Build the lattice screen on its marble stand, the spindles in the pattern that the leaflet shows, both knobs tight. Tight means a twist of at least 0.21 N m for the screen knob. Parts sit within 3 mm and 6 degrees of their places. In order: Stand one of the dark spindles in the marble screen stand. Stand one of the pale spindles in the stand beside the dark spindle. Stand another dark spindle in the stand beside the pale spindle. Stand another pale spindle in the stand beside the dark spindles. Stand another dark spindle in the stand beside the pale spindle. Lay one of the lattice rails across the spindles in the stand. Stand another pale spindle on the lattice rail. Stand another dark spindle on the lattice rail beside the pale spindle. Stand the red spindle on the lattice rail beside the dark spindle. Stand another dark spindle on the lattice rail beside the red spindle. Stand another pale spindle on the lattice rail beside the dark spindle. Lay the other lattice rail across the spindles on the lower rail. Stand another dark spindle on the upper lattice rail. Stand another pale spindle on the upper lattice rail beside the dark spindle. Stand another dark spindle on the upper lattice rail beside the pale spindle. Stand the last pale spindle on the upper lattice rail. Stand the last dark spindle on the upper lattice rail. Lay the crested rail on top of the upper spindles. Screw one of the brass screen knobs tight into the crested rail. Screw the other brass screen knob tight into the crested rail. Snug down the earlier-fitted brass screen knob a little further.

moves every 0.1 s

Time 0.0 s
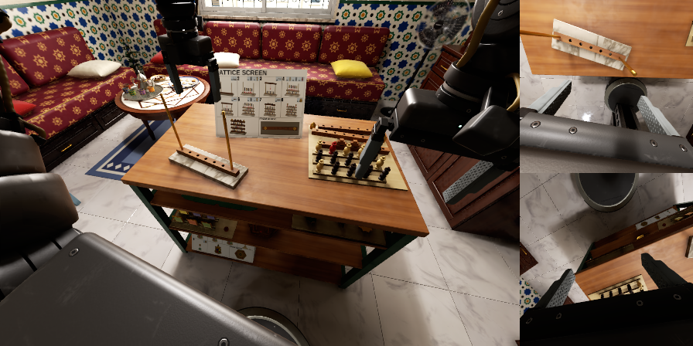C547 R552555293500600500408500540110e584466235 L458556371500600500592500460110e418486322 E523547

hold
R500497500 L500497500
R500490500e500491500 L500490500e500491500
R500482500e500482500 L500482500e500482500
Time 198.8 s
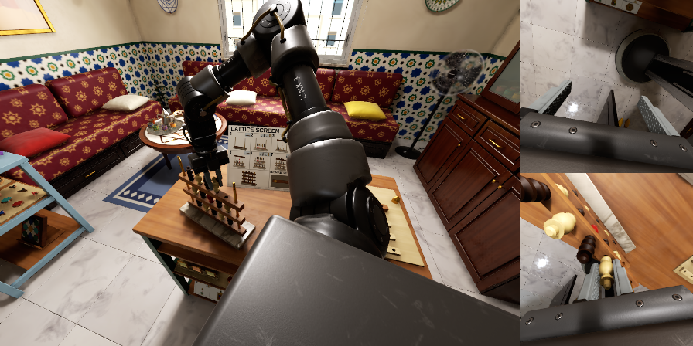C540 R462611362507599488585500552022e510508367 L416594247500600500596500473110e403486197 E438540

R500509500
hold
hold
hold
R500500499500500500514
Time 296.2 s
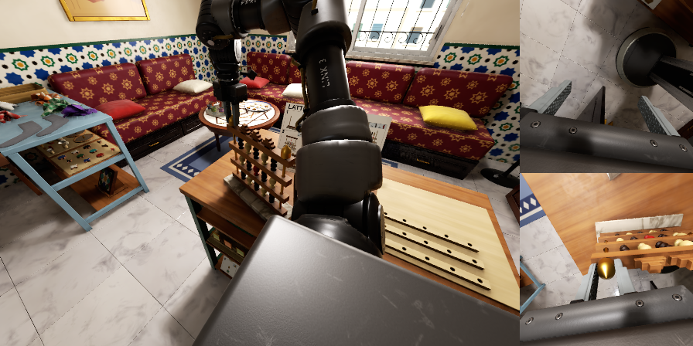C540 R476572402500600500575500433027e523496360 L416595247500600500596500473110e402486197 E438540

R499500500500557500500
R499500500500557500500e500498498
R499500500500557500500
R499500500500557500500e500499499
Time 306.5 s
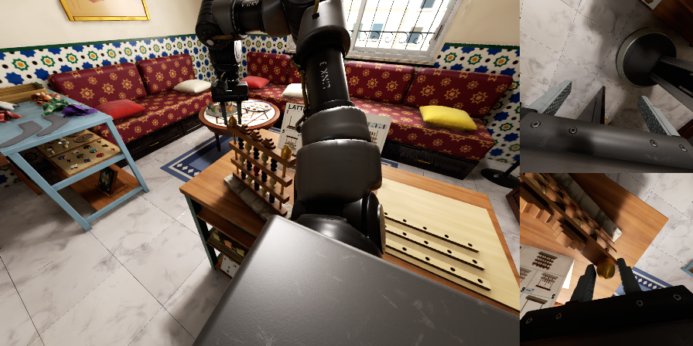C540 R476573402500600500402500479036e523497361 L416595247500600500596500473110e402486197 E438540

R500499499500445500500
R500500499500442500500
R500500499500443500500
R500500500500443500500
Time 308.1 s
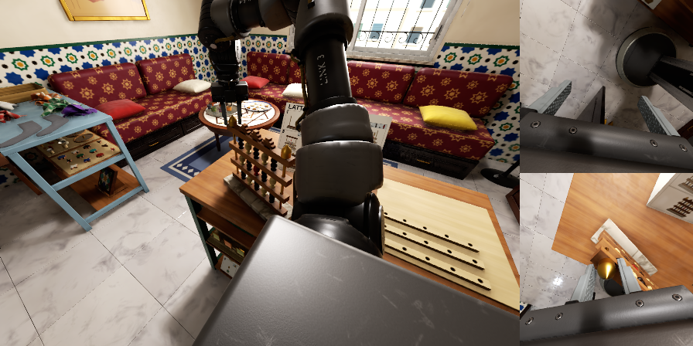C540 R476572402500600500597500523036e522492357 L416595247500600500596500473110e402486197 E438540

R500499500500443500500e501501501
R500501500500443500500e502502502
R500500500500442500500e501501500
R500500500500443500500
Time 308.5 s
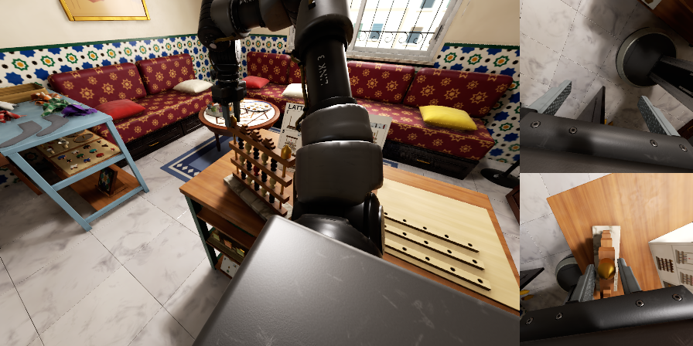C540 R476572402500600500552500586036e522493357 L416595247500600500596500473110e402486197 E438540

R500499500500443500500e501500500
R500499499500442500500e501500501
R500500500500443500500e501502501
R500500500500443500500e500501500
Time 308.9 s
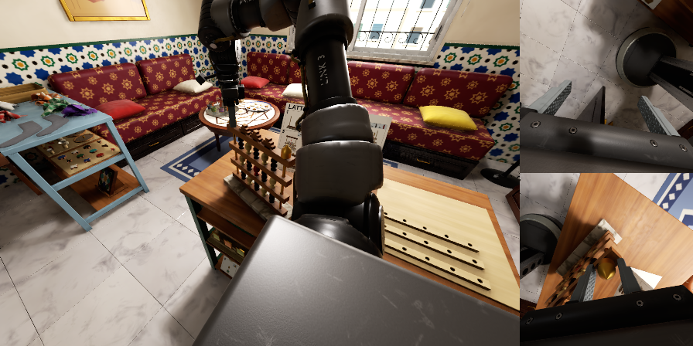C540 R476572402500600500476500597036e522492357 L416595247500600500596500473110e402486197 E438540

R500500500500443500500e500500499
R500499499500443500500
R500500499500443500500
R500499499500446500500
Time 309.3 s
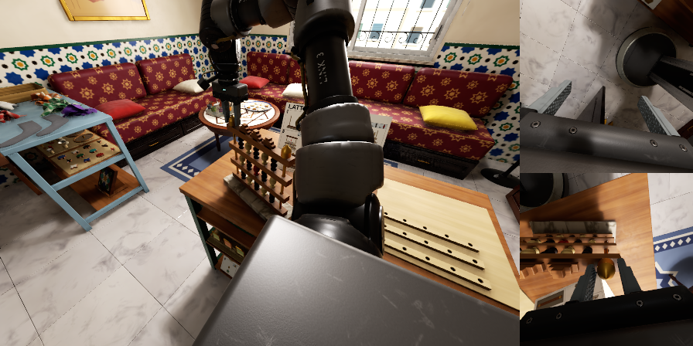C540 R475572402500600500414500551036e521491356 L416594247500600500596500473110e402486197 E438540

R500500500500464500500
R500500500500485500500
hold
R500500500500500500482
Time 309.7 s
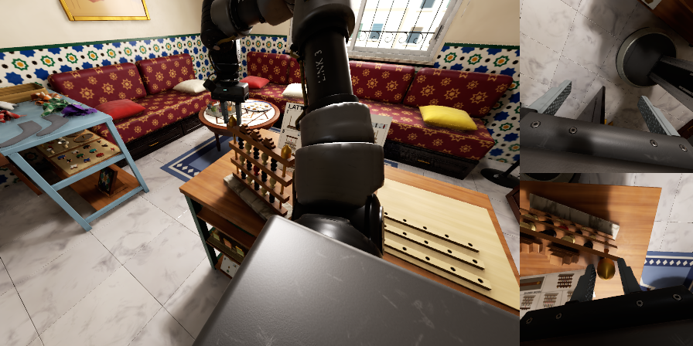C540 R476572402500600500405500531036e520489354 L416594247500600500596500473110e402486197 E438540

hold
hold
hold
hold
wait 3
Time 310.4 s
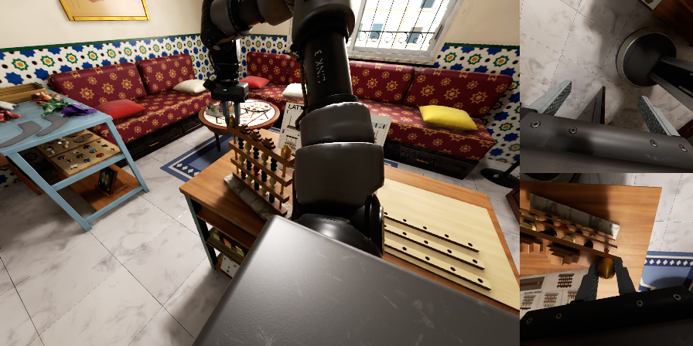C540 R476572402500600500405500531027e520489354 L416594247500600500596500473110e402486197 E438540

R500500500500523500500e504506506
R500500500500546500500
R500500500500560500500
R500500500500560500500
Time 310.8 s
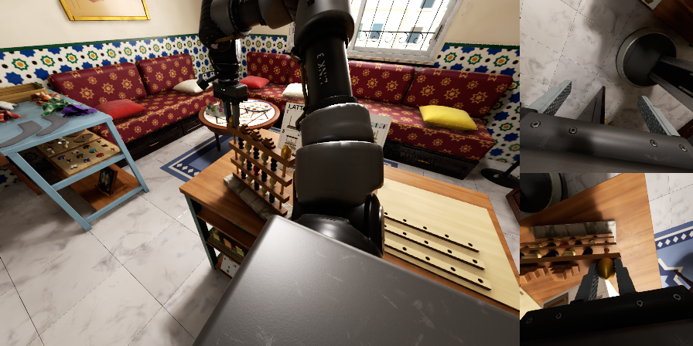C540 R476572402500600500431500572027e522492356 L416594247500600500596500473110e402486197 E438540

R500500500500560500500
R500500500500560500500
R500500500500561500500
R500500500500560501500
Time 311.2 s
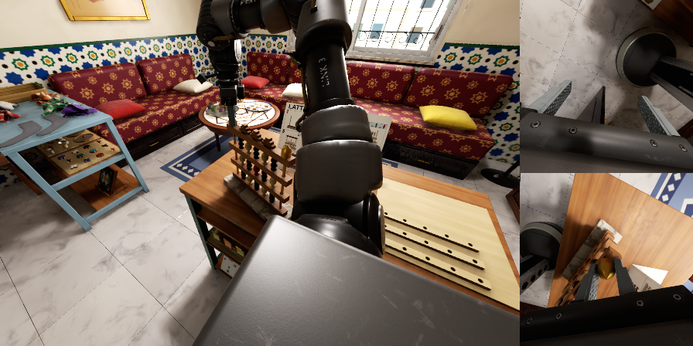C540 R476572402500600500506500600027e523495360 L416594247500600500596500473110e402486197 E438540

R500500500500560501500e502501501
R500500500500560500500
R500500499500560500500e499498499
R500500499500557500500
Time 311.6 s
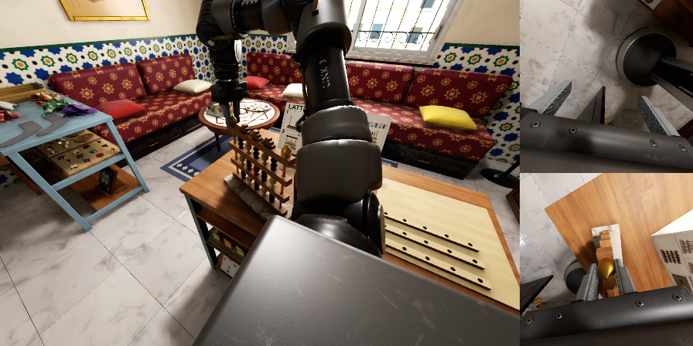C540 R476572402500600500578500563027e523496360 L416594247500600500596500473110e402486197 E438540

R500500499500538500500e500498499
hold
R500500499500503500500
hold
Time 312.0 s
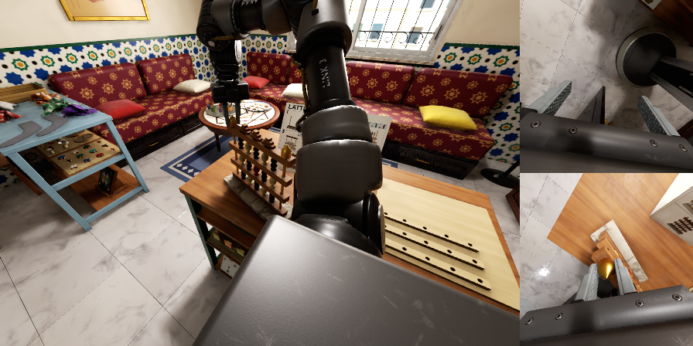C540 R476573402500600500594500533027e523496360 L416595247500600500596500473110e402486197 E438540

hold
R500500499500522500500e500500500
R500500499500544500500
R499500499500556500500e500501500
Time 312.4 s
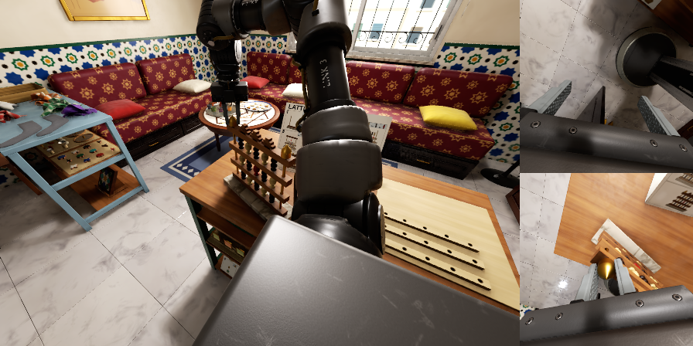C540 R476573402500600500600500506027e523496360 L416595247500600500596500473110e402486197 E438540

R499500499500557500500
R499500499500557500500e499498498
R499500499500554500500
R499500499500536500500
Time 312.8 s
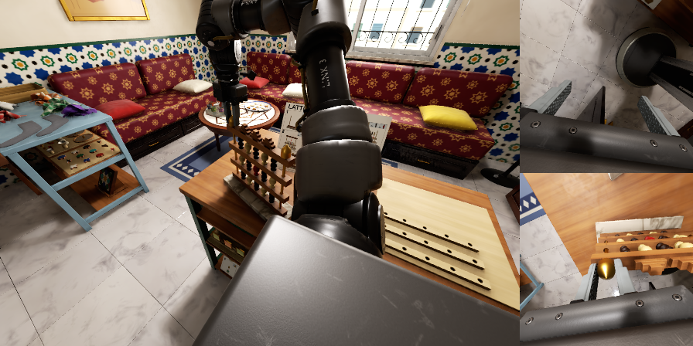C540 R476573402500600500571500430027e523496360 L416594247500600500596500473110e402486197 E438540

hold
hold
hold
R499500499500522500500e500497498
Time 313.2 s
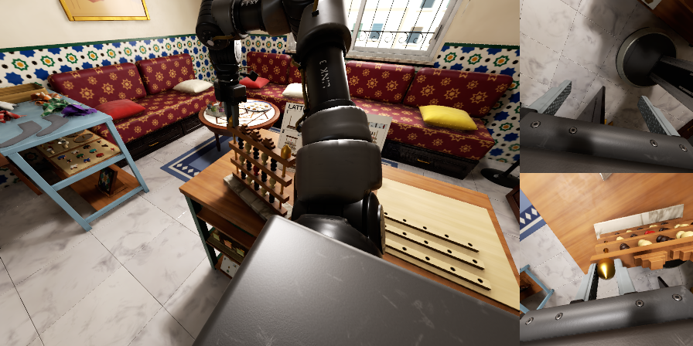C540 R476573402500600500565500424027e523496360 L416594247500600500596500473110e402486197 E438540

R499500499500544500500
R499500499500556500500e500498499
R499500500500557500500
R499500500500557500500e500499498
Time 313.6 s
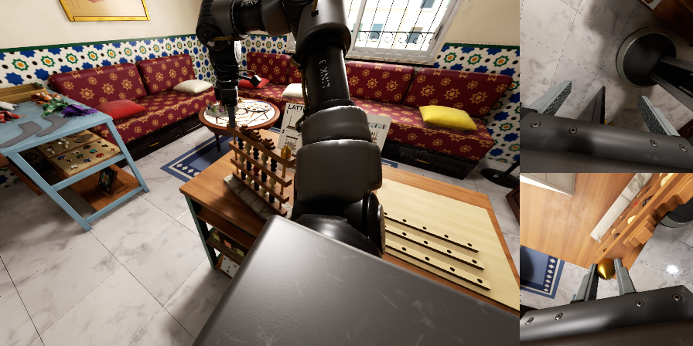C540 R476573402500600500506500400027e523496360 L416595247500600500596500473110e402487197 E438540

R499500500500555501500
R499500500500536500500e501499498
R499500500500515500500
hold
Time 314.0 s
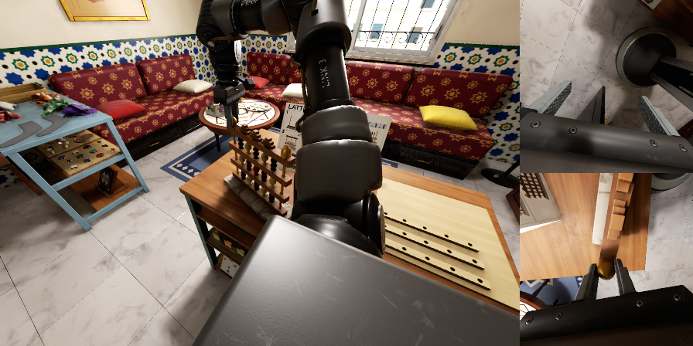C540 R476573402500600500456500410027e523496360 L416595247500600500596500473110e402486197 E438540

hold
R499500500500520500500e501499499
R499500500500540500500
R499500500500551500500e501502501
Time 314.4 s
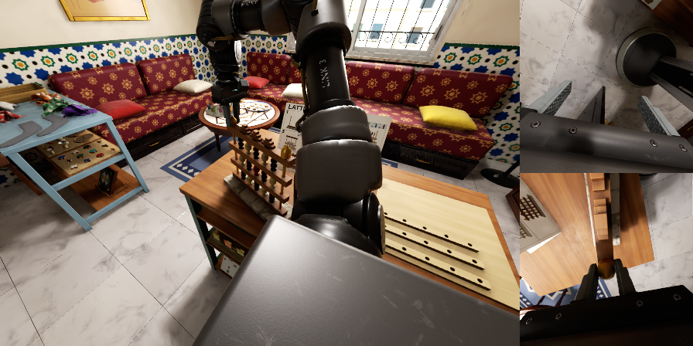C540 R476573402500600500428500431027e523496360 L416595247500600500596500473110e402486197 E438540

R499500500500552500500e501501500
R499500500500552500500
R499500500500549500500
R499500500500532500500
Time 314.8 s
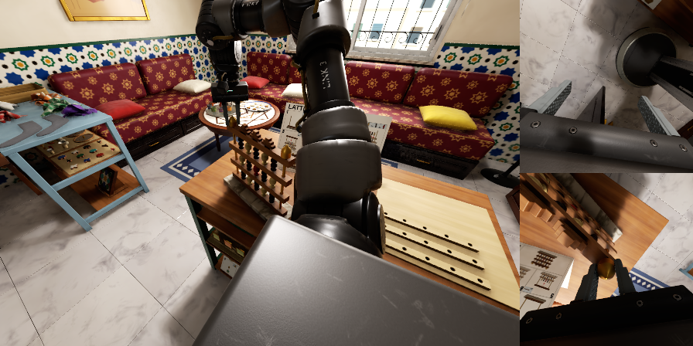C540 R476573402500600500400500491027e523497361 L416595247500600500596500473110e402486197 E438540

R499500500500514500500
hold
hold
R499500500501500500510
R499500500501500500509
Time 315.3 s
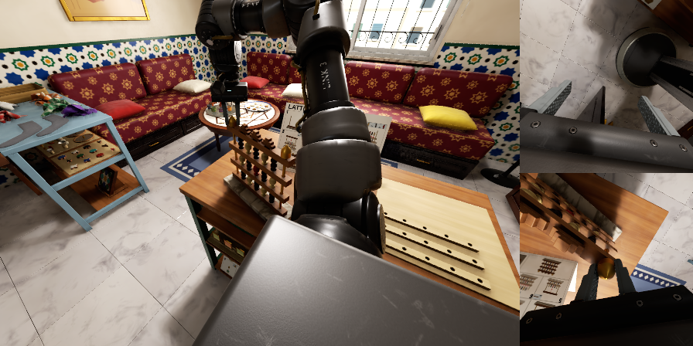C540 R476573402500600500400500497027e524498362 L416595247500600500596500473110e402486197 E438540

hold
R500500500
R501499500500496500500
R501499500500478500500
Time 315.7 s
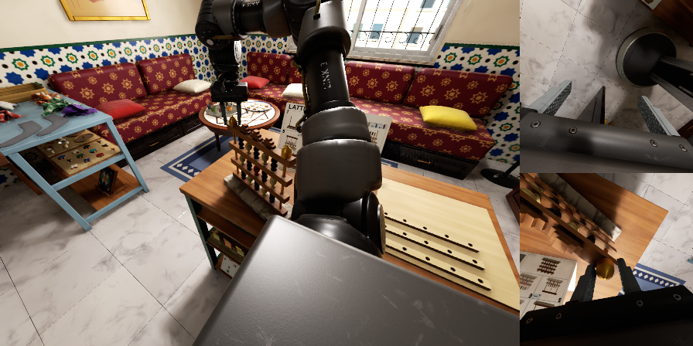C540 R476573402500600500400500496036e524498362 L416595247500600500596500473110e402486197 E438540

R500499500500457500500
R500500499500445500500
R500500500500442500500
R500500500500443500500
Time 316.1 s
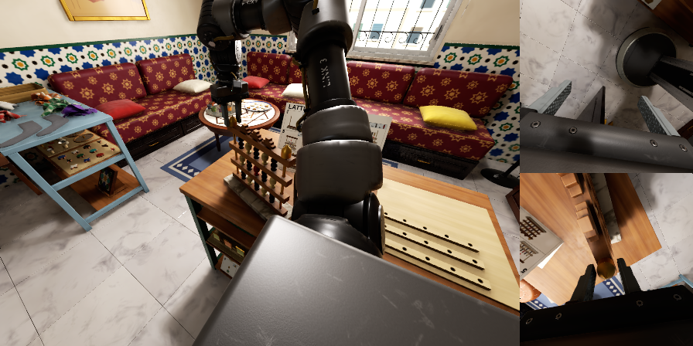C540 R476573402500600500424500435036e523495359 L416595247500600500596500473110e402486197 E438540

R500500500500443500500
R500499499500442500500e497495495
R500499499500442500500e499499499
R500499500500442500500e500501501
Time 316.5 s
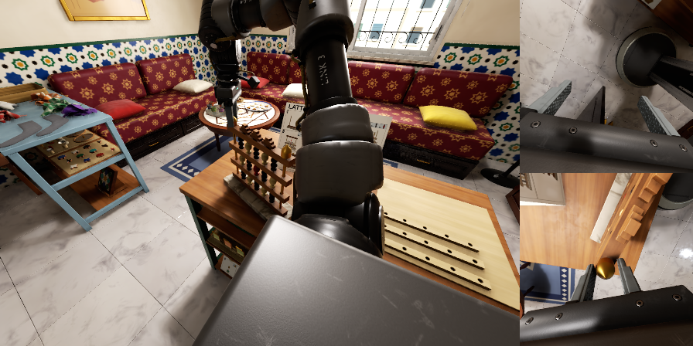C540 R476572402500600500493500400036e522493357 L416594247500600500596500473110e402486197 E438540

R500500501501442500500
R500500500501442500500e499499499
R500499499500443500500e499499499
R500499499500443500500e500502502
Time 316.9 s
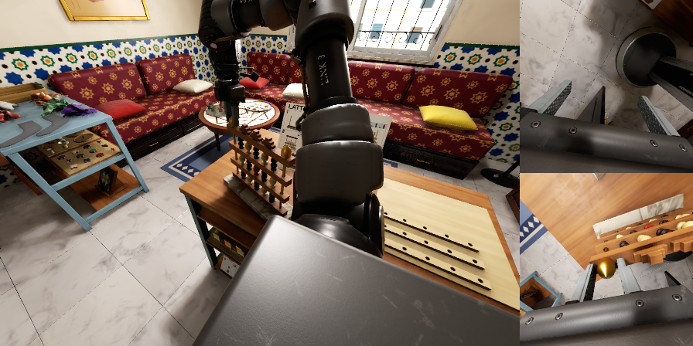C540 R476572402500600500565500424036e522492357 L416594247500600500596500473110e402486197 E438540

R500500500500442500500e500500500
R500501500500443500500e500500500
R500500500500442500500e500500500
R500499500501442500500e500499500
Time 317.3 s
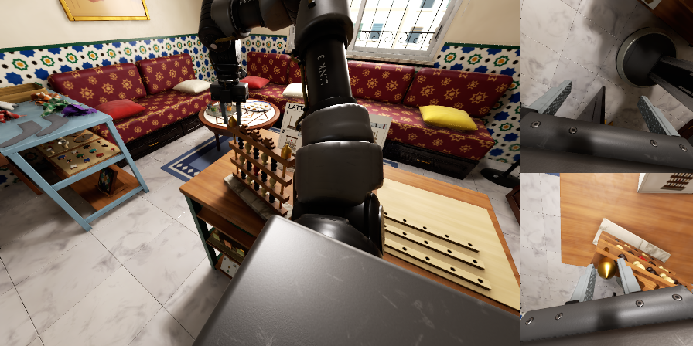C540 R475573402500600500600500493036e522492357 L416594247500600500596500473110e402486197 E438540

R500499500501442500500e501501501
R500499500500442500500
R500500500500442500500e500500500
R500500500500442500500e501501501
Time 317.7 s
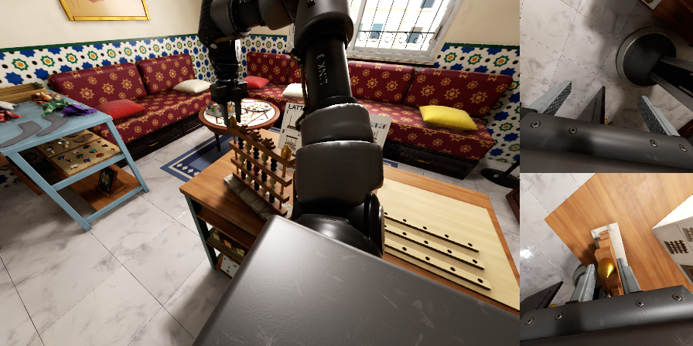C540 R475572402500600500575500567036e522492357 L416595247500600500596500473110e402486197 E438540

R500500499500443500500e501501501
R500500500500443500500e500501500
R500499500500443500500e500500500
R500500500500443500500e500500500
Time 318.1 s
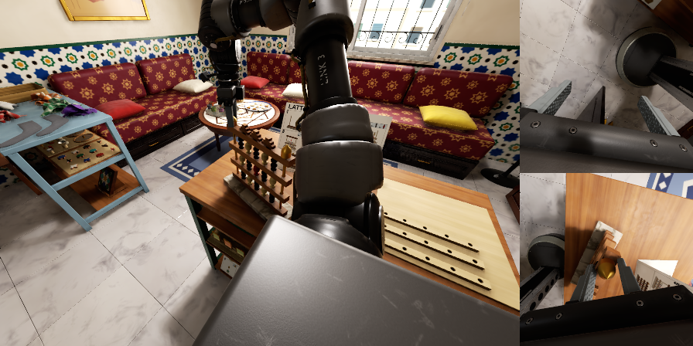C540 R475572402500600500505500600036e522492357 L416594247500600500596500473110e402486197 E438540

R500499500500442500500e500500500
R500500500500441500500e500499499
R500500500500443500500
R500500499500443500500
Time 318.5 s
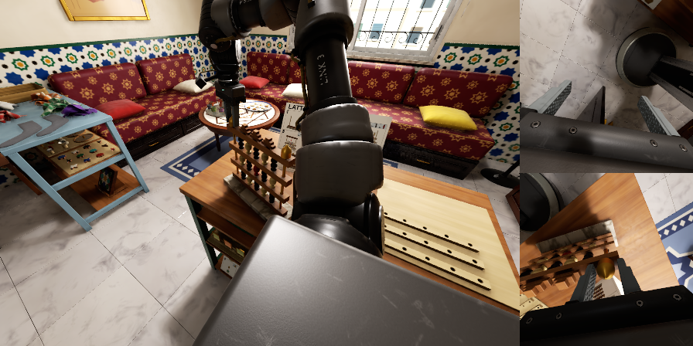C540 R475573402500600500432500574036e521492356 L416595247500600500596500473110e402486197 E438540

R500499499500446500500
R500499499500465500500
R500500500500485500500
R500500500500497500500
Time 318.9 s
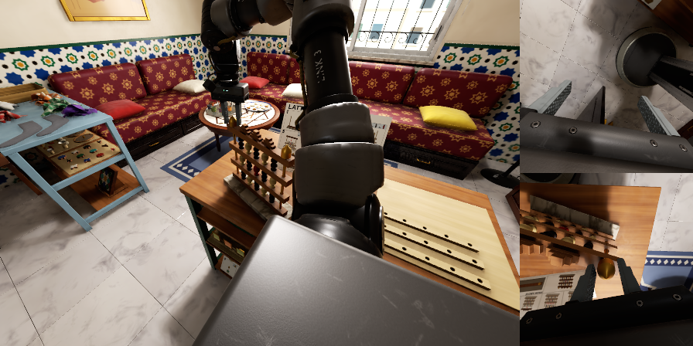C540 R475572402500600500405500531036e520489354 L416595247500600500596500473110e402486197 E438540

R501500500500500500482
hold
hold
hold
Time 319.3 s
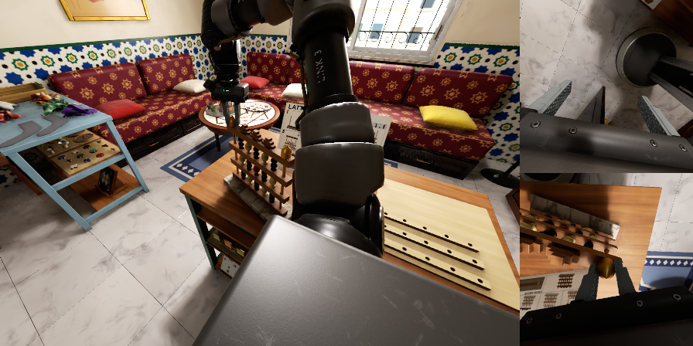C540 R476572402500600500405500531026e520489354 L416595247500600500596500473110e402486197 E438540

hold
hold
R500500500500522500500e503506506
R500500500500544500500
R500500500500556500500
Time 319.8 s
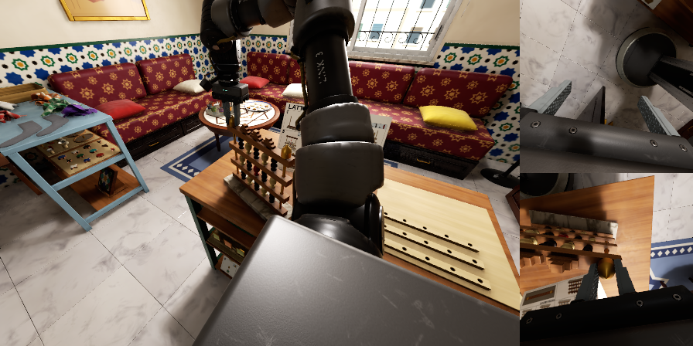C540 R476572402500600500417500556026e521491356 L416595247500600500596500473110e402486197 E438540

R500500500500557500500
R500500500500557500500
R500500500500554500500e504511509
R500499500500536500500
